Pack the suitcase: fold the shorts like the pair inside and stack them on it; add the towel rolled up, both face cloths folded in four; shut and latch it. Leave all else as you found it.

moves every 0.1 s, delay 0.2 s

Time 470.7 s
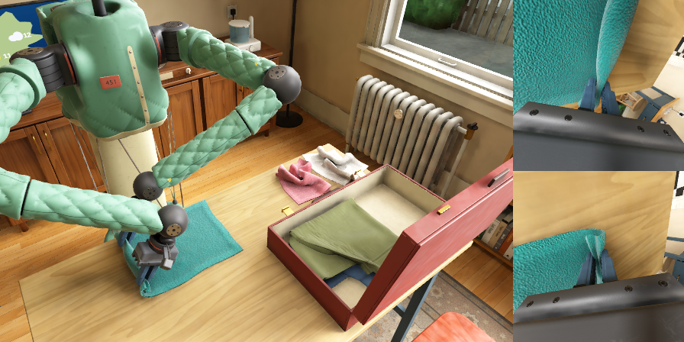C539 R424728404452582468432442455008e343627400 L401728438452582468433442454012e528631510

R504499501493500512500 L504500501492500511500
R504500502493500512500 L504500501492500512500
R504500502492500511500 L504499502492501512500
R504500502492499511500 L504499502493501511500
R504500501494499509500e525492507 L504500501494500509500
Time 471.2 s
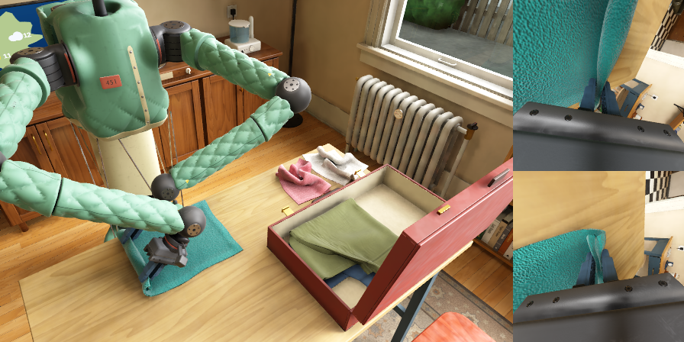C539 R426727405436564458447423464013e359627402 L403727439437564457446423464012e538647523

R503501501496500506500e519488506 L503501500496500507500
R502501500498500503500 L501501500498500504500
R500501499
hold
hold
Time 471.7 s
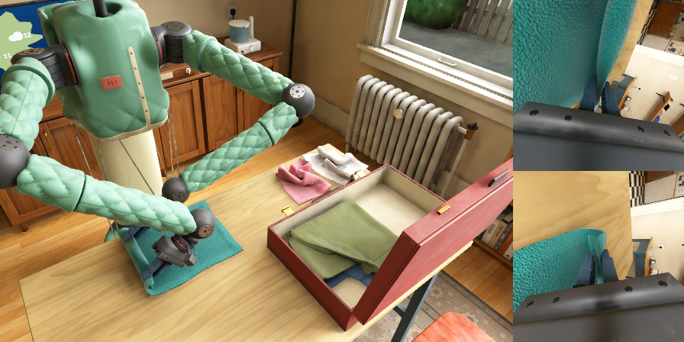C539 R427726405430554453455416469013e368625405 L404726440430555453455416470012e541654529

hold
hold
hold
L500502498
hold
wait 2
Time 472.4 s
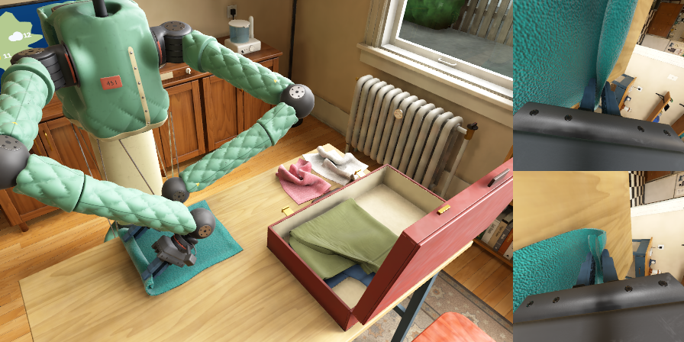C539 R427726405430555453455416469013e368625405 L404727439430555453455416469012e541654529

R502503501500501501503 L502502501500500500505
R504503502500501501515 L504502502499500500517e504502507
R507500503500500499500 L507499503500500500500e505493506
R509495504501500498512 L509495505501500498500e506487506
R509493506503500496500 L510493506503500496500e506481504
R509493506504500495500 L510493505504500495500
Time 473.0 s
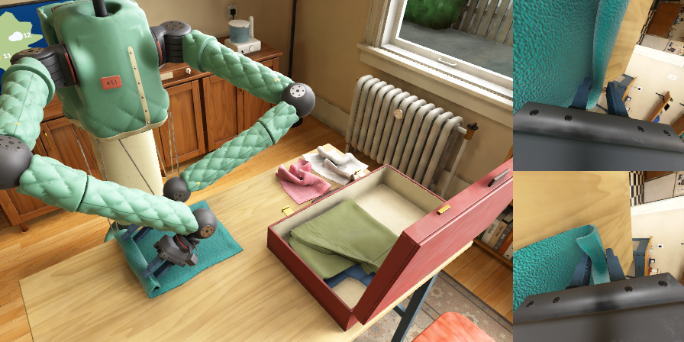C539 R429726406430555454454416470029e370624405 L406726441431555453454416470029e542651530

R508494504504500494500 L508493504504500495500
R507494503504500494503 L505493503505500494504
R503494501506500492500 L503494501506501491500
R500494499508500489500e483494496 L501494499508501489506e487457478
R497493497508500487500e463491492 L498492497509500488500e483453474
